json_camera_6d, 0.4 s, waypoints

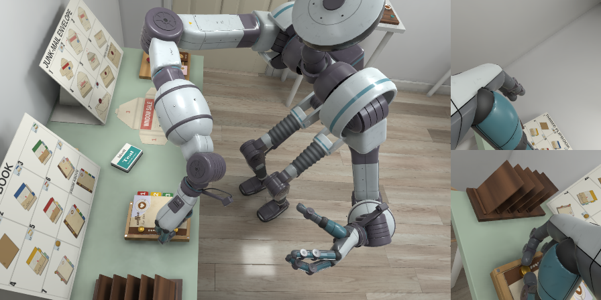R -158 242 964, -16 57 81, -74 47 -48, 1, tips 18 41 133, 32 69 136, 9 55 90. L 187 206 805, -93 -38 -1, 27 -67 69, 119, tips 21 13 152, 30 -130 154, 6 -130 154. Base. Camera 1773, 15 -57 -81
{"right": {"position": [-0.158, 0.242, 0.964], "rotation": [0.650, 0.677, -0.345, -0.742, 0.471, -0.477], "gripper": 0.001, "thumb": [0.018, 0.041, 0.133], "index": [0.032, 0.069, 0.136], "middle": [0.009, 0.055, 0.090]}, "left": {"position": [0.187, 0.206, 0.805], "rotation": [0.264, -0.637, -0.724, 0.269, -0.672, 0.690], "gripper": 0.119, "thumb": [0.021, 0.013, 0.152], "index": [0.030, -0.130, 0.154], "middle": [0.006, -0.130, 0.154]}, "base": [0.000, 0.000, 0.000]}

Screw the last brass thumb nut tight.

{"right": {"position": [-0.157, 0.242, 0.965], "rotation": [0.651, 0.673, -0.350, -0.744, 0.476, -0.469], "gripper": 0.000, "thumb": [0.026, 0.041, 0.132], "index": [0.027, 0.070, 0.135], "middle": [0.009, 0.055, 0.089]}, "left": {"position": [0.187, 0.206, 0.805], "rotation": [0.264, -0.637, -0.724, 0.269, -0.672, 0.690], "gripper": 0.119, "thumb": [0.021, 0.013, 0.152], "index": [0.030, -0.130, 0.154], "middle": [0.006, -0.130, 0.154]}, "base": [0.000, 0.000, 0.001]}
